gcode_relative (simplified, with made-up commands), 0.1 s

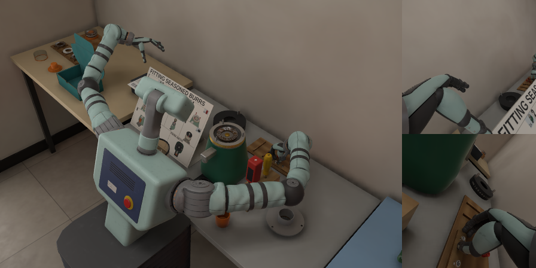R 649 -185 30, 0 0 -100, 27 96 0, 18, tips 12 24 105, 20 54 105, 5 54 105. L 538 484 313, 14 -60 -79, -89 27 -36, 81, tips 13 10 103, 18 -89 104, 3 -89 105. Base. Camera -411 -784 1193, 53 53 -66, 71 -70 1

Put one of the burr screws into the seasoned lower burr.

T1 G91 G1 X0.7 Y0.9 Z-0.1 A-0.1 B-0.1 C0.0 S17.6
